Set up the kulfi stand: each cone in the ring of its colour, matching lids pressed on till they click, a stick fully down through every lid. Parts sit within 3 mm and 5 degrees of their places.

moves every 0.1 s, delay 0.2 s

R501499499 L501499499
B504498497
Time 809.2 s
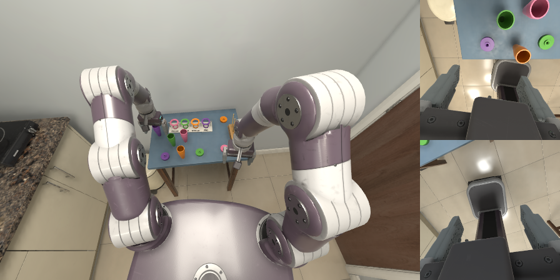C556 R530660327500600499600500491094e540543292 L434667371500600499600500491094e444560324

B513494491
B526488482
B537482473
R504502505 B546477466
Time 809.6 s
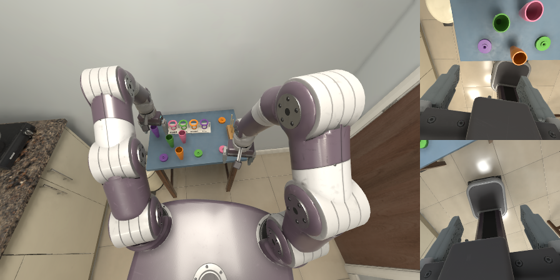C556 R531659328501600500600499491094e542543295 L435666373501600500600499491094e446560327

B552473462
B555472461
B553473462
B548476464
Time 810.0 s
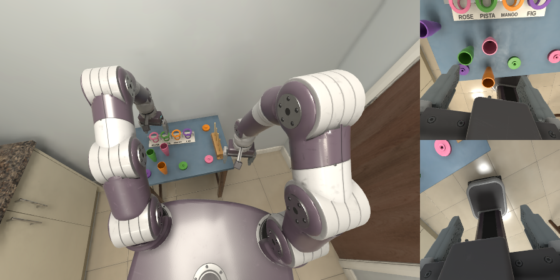C557 R530660327500600499600500491094e541543291 L434667371500600499600500491094e445560323

B540480470
B530485478
B518491487
hold
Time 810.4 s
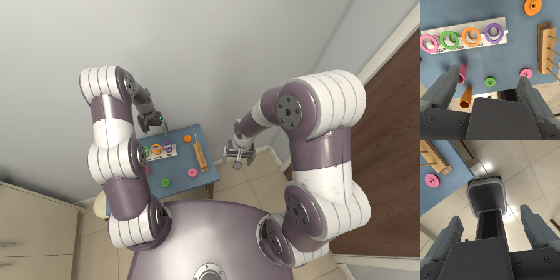C557 R530660326500600499600500491094e539542289 L433667370500600499600500491094e443560321

hold
L497499497
hold
hold
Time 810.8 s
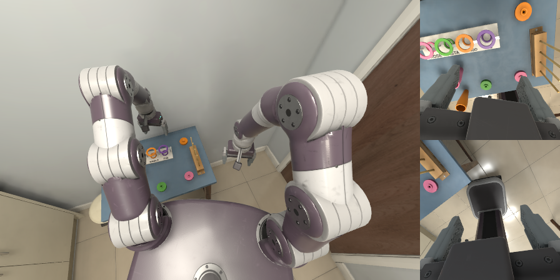C556 R530659326500600499600500491094e541542292 L434666371500600500600500491094e445560324

hold
hold
hold
hold
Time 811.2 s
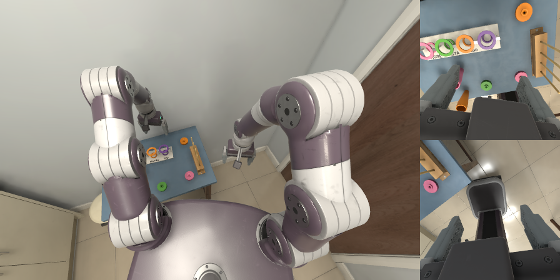C557 R530660327500600499600500491094e540543291 L434667371500600499600500491094e444560323

hold
L498499492
L494500483
L489505470
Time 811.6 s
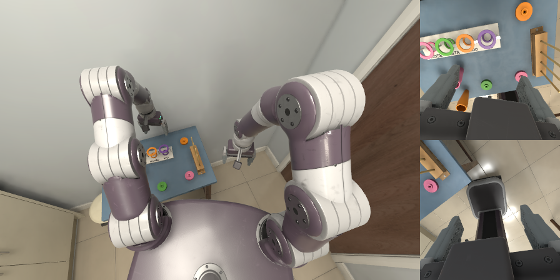C556 R530660327500600499600500491094e540543292 L433667370500600499600500491094e444560323

L486512459501500500490
L484516454
L483518453500500500490
L483520453
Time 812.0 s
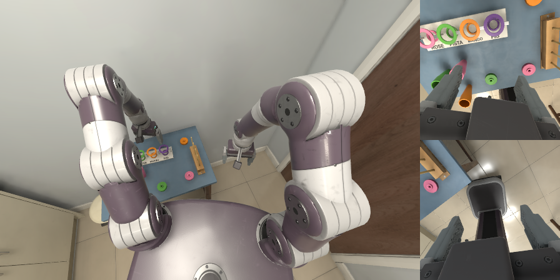C556 R530660327500600499600500491094e540543292 L428672355501600501600499491084e439556318

L483521453499500501492
L483520453
L483520453
L483520453
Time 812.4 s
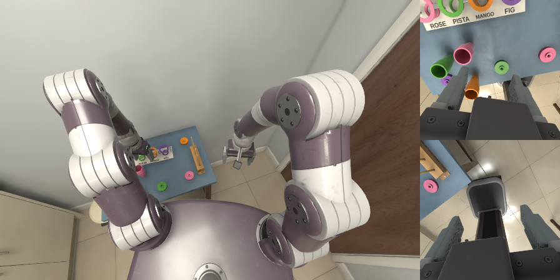C556 R530660327500600499600500491094e540543292 L420681335500600500600500491068e431558314

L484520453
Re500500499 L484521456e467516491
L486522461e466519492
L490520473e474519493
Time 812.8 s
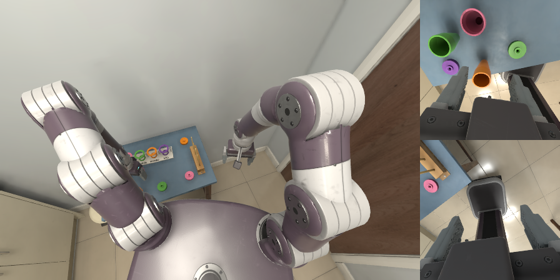C556 R530660327500600499600500491094e540543292 L413690315500600500600500492068e418563310

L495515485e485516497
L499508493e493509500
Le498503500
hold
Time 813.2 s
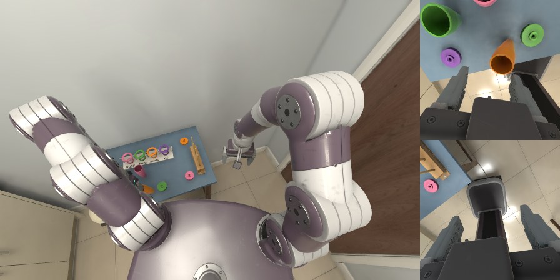C556 R530660327500600499600500491094e541543292 L411697308500600500600500491068e411570308

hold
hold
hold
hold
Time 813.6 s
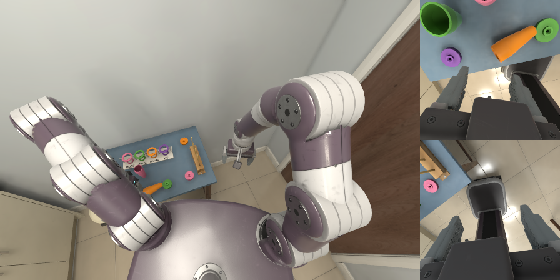C556 R530660327500600499600500491094e541543292 L410697308500600500600500491068e410570308

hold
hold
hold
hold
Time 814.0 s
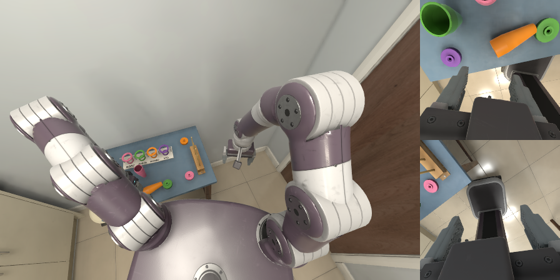C556 R530660327500600499600500491094e541543292 L410697308500600500600500491068e410570308

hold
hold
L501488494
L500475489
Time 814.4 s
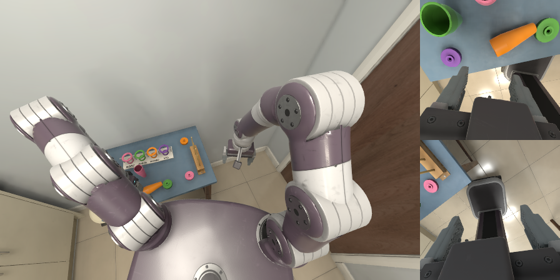C556 R530660327500600499600500491094e541543292 L410697308500600500600500491068e411570308

L500462484
L499455480
L499461482
L500473488e516477478
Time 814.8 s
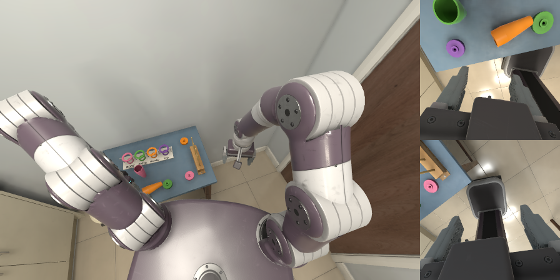C556 R530660327500600499600500491094e541543292 L410682302500600500600500491068e415556297

L500486495e511489488
Le504497495
hold
L501499499
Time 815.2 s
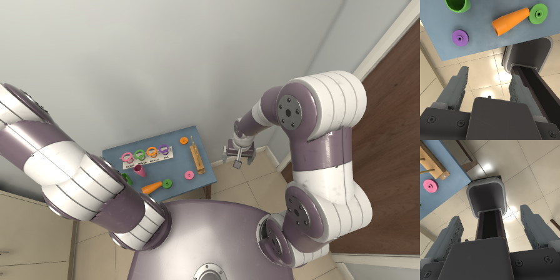C556 R530659327500600499600500491094e541543292 L410675299500600500600500491068e420549292

hold
L501500499499497499500
L501501500499493497500
L501503501498489496500
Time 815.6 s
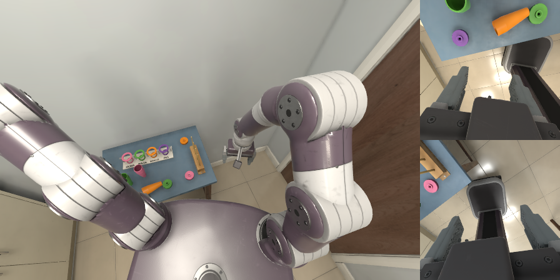C556 R530659327500600499600500491094e541543292 L410675299501600499600499493068e420549292

L501504501496486495500
L501504501496484494500
L502504501496483493500
L502505501496483493500
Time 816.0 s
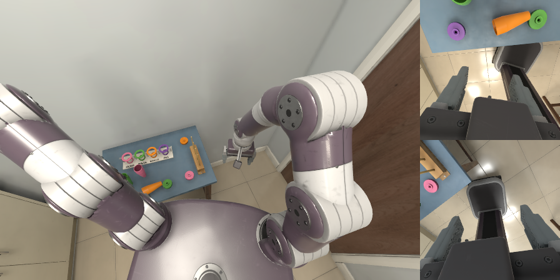C556 R530659327500600499600500491094e541543291 L410677300509600496599492513068e417551294

L502505501496483494500
L502504501496483494500
L502504502496483494500
L501504502497483494500
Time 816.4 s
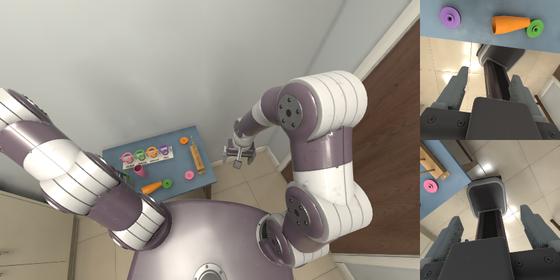C556 R530659327500600499600500491094e541543291 L410679300520598493591484539068e412555295

L501504502497483493500
L502504502496483493500
L502505502496483494500
L502504502496483494500
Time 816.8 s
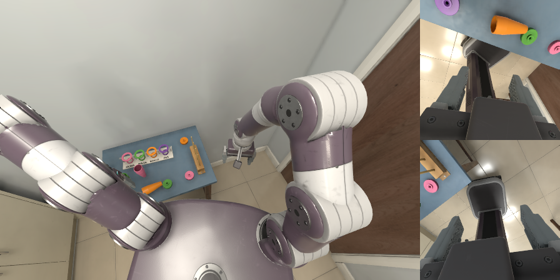C556 R530659327500600499600500491094e541543291 L411681302532595494576479562068e407560296

L502504502496483493500
L502504502496483493500
L501504503497483494500
L501504503497483494500
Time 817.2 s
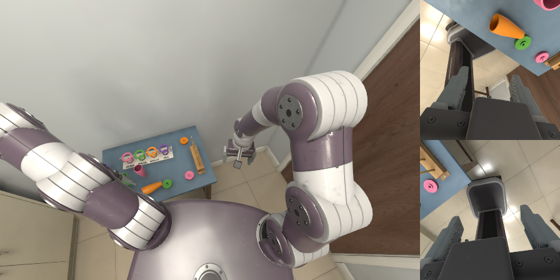C556 R530659327500600499600500491094e541543291 L411683303542591497555477580068e403564295

L501504503496483494500
L501504503496483494500
L501504503496483493500
L501504503496483493500
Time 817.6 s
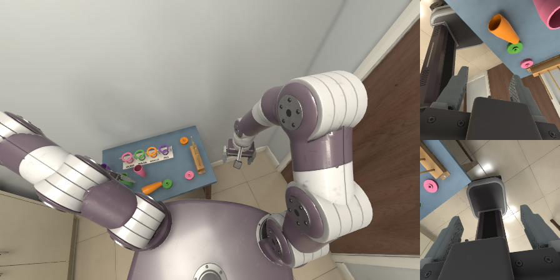C556 R530659327500600499600500491094e541543291 L411685305550586504531478593068e399569294

L501504503496483494500
L501504503496483494500
L501504503496482494500
L501505504497482494500
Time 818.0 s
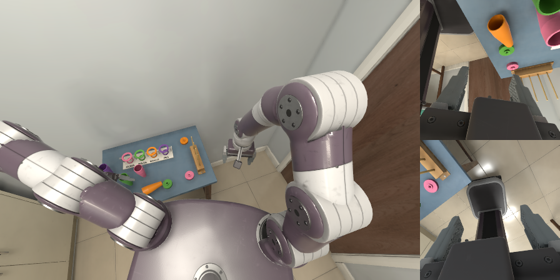C556 R530659327500600499600500491094e541543291 L411687307557581512504483598068e395574292

L500506504497483493500
L500507503496483493500
L500507503496483494500
L500508504496483494500
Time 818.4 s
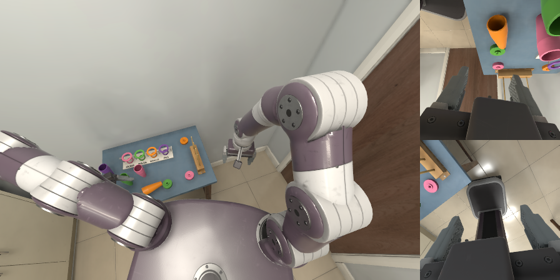C556 R530659327500600499600500491094e541543292 L411690309560577523477489597068e391579290

L500510504496483494500
L500513503497485495500
L500518502498487496500
L500529501499492497500
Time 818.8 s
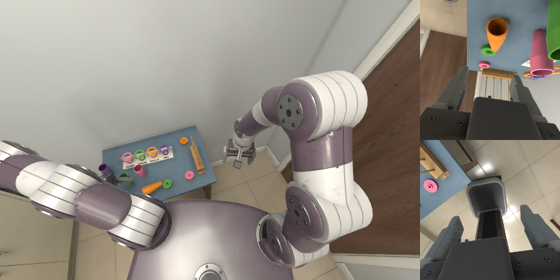C556 R530659327500600499600500491094e541543292 L411695311560573533453498588068e387585287

L500536500
L501532500
L501523499
L501511499
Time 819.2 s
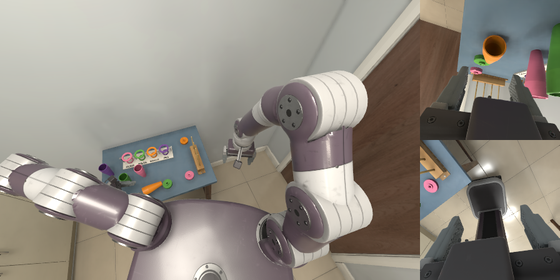C556 R530659327500600499600500491094e541543291 L411709311560571537447501585068e384599287

L501503499
hold
hold
L503506502
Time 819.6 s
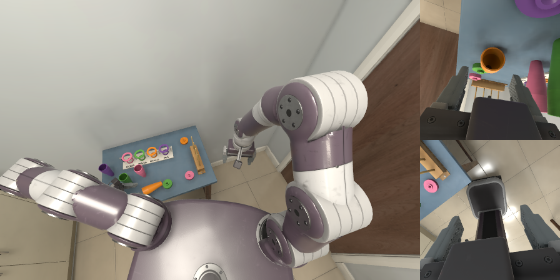C556 R530659327500600499600500491094e541543292 L410712311560571537447501585068e384602287

L506513504
L509519505
L509521505499500501500
L508517504
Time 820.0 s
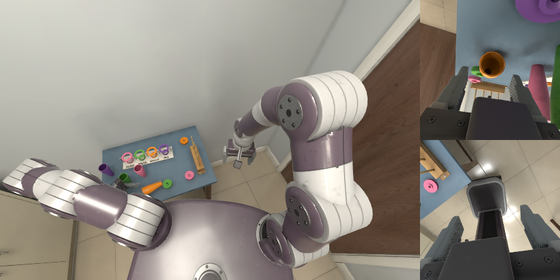C556 R530659327500600499600500491094e541543291 L412717313560571537447501585068e384607289

L506511503
L504508502
L503507501
L503504501
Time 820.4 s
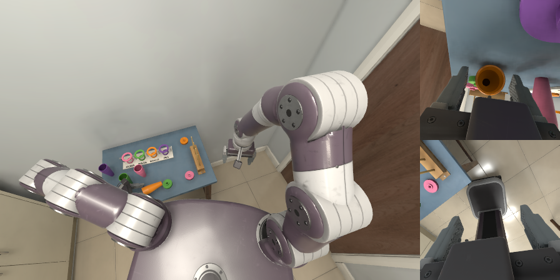C556 R530659327500600499600500491094e541543291 L415723314559572536447501585068e386613291

hold
hold
L500499499501500500468
hold
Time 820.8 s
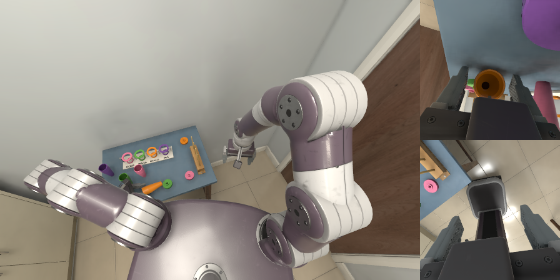C556 R530659327500600499600500491094e541543291 L416725315559572536447501585068e386614292

hold
hold
L501497499
L501489499500500500492
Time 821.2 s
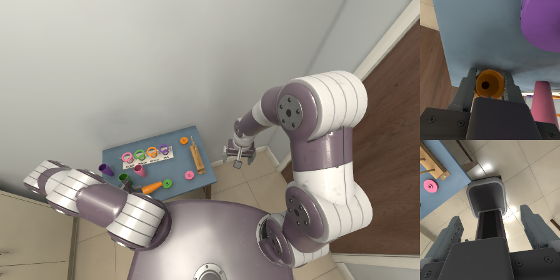C556 R530659327500600499600500491094e541543292 L415725315559572536447501585043e386615292

L501479499
L501465499
L501454500500500500500
L501447500
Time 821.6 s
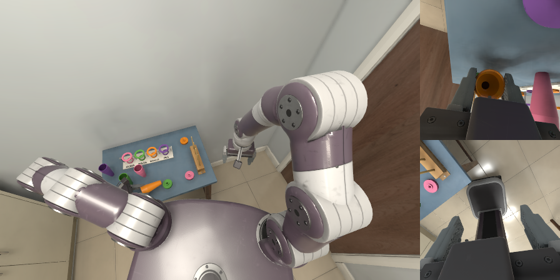C556 R530659327500600499600500491094e541543291 L415716315559572537447500585043e386606291

L502445500
L502446500
L501449501500501500500
L501460505500504504500
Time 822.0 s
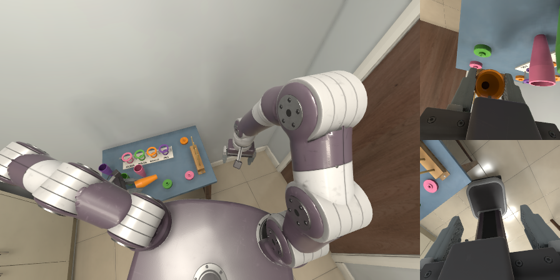C556 R530659327500600499600500491094e541543292 L415694315558573537447500585043e390583290

L501472511501507508500
L501483516502509512500
L501490518502510514500
L500494518502511514500
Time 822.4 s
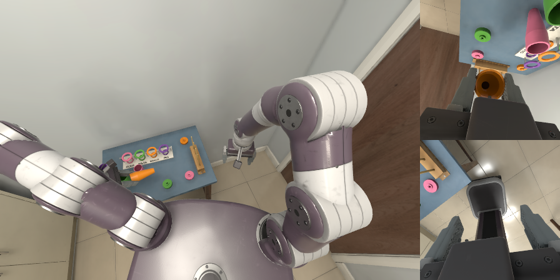C556 R530659327500600499600500491094e541543292 L415681319552579532455493589043e399569293

L499496518502510515500
L499496518502510515500
L500496518502510515500
L500496519502510515500
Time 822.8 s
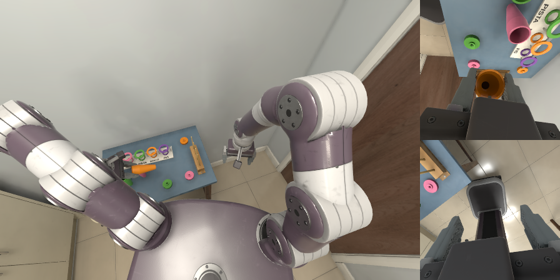C556 R530659327500600499600500491094e541543291 L415680327539588527472483595043e408563300

L500496519501510515500
L499495518501511515500
L499495518502511515500
L500495518502510515500
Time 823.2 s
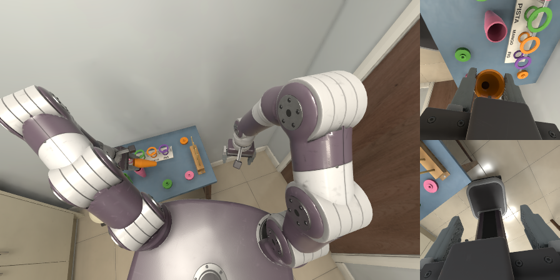C556 R530659327500600499600500491094e541543291 L414679335522595523492478597043e417559305

L500495519502510515500
L499494519502510515500
L499494519502510514500
L500494519502510514500
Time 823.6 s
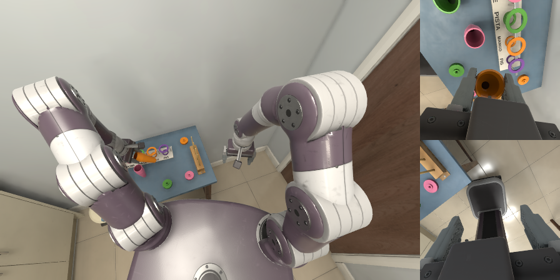C556 R530659327500600499600500491094e541543291 L413677344504597524513476596043e426557309

L499494519502511515500
L499494519502511515500
L500493520502510515500
L500494520502510515500
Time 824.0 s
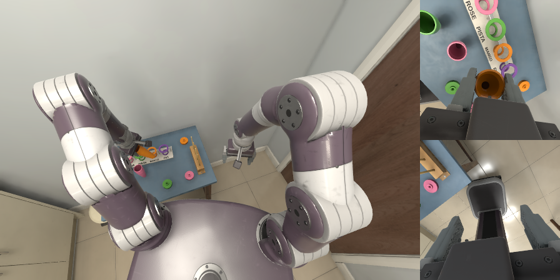C556 R530659327500600499600500491094e541543291 L412675352487595527533479592043e433557311

L499494520502510515500
L499493519502510515500
Re500500501 L500493519502510515500e513507505
L500495520502510515500
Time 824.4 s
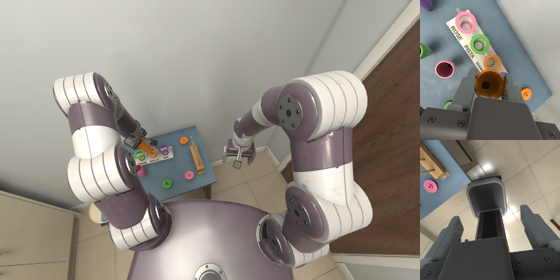C556 R530659327500600499600500491094e541543291 L411673361470590532551486585043e439559315

L500496520501510515500
L501502518501510513500
L501510515502508511500
L501523508502505507500
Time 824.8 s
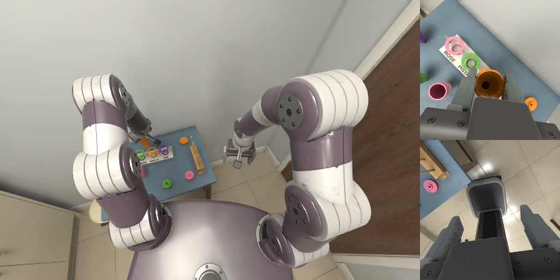C556 R530659327500600499600500491094e540542291 L411672370457582539565498576043e443563319

L501533502
L500531499
L500522498
L500510498
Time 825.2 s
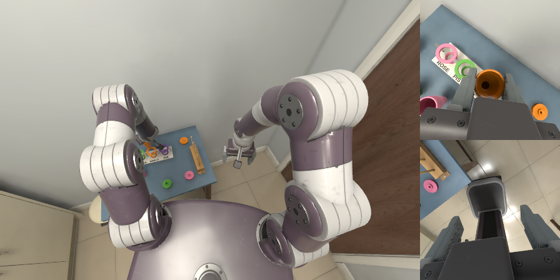C556 R530659327500600499600500491094e541542291 L411684373454578542568501573043e444574324

L501503498
hold
L501499498
hold
